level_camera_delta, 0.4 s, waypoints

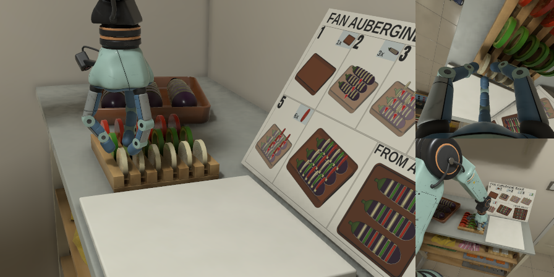R -124 278 775, 0 100 0, 93 0 36, 25, tips 0 -21 147, 18 10 147, -18 10 147. Base. Camera 346, 1 33 94, 100 -2 0

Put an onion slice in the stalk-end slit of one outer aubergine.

R500512500500500500483t500509500i492496500m508496500
